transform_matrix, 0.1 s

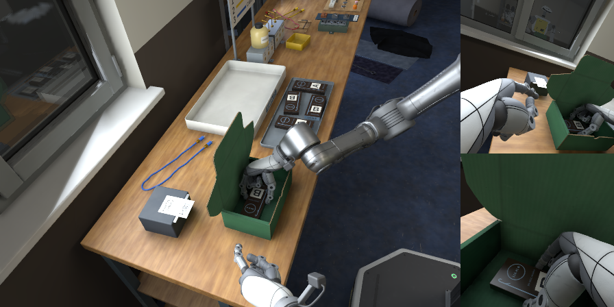R 620 63 825, 0 40 -92, 100 0 0, 35, tips 13 15 134, 16 83 136, 7 48 67, -11 46 60. L 498 300 954, 11 -81 -57, -99 -14 0, 0, tips 27 -86 102, 31 -119 131, 5 -43 71, -11 -41 64. Base. Camera 363 619 1644, 35 -61 -71, -92 -38 -12
right matrix: 0.003 1.000 -0.004 0.620 0.916 -0.001 0.401 0.063 0.401 -0.005 -0.916 0.825; gripper: 0.035; thumb: 0.013 0.015 0.134; index: 0.016 0.083 0.136; middle: 0.007 0.048 0.067; ring: -0.011 0.046 0.060
left matrix: 0.080 -0.991 0.111 0.498 -0.567 -0.137 -0.812 0.300 0.820 0.002 -0.573 0.954; gripper: 0.000; thumb: 0.027 -0.086 0.102; index: 0.031 -0.119 0.131; middle: 0.005 -0.043 0.071; ring: -0.011 -0.041 0.064
base: 0.000 0.000 0.000

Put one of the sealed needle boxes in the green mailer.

right matrix: 0.003 1.000 -0.002 0.619 0.916 -0.002 0.402 0.062 0.402 -0.003 -0.916 0.825; thumb: 0.013 0.014 0.134; index: 0.016 0.084 0.136
left matrix: 0.080 -0.991 0.111 0.498 -0.567 -0.137 -0.813 0.300 0.820 0.002 -0.572 0.954; thumb: 0.027 -0.085 0.102; middle: 0.006 -0.043 0.069; ring: -0.010 -0.041 0.063
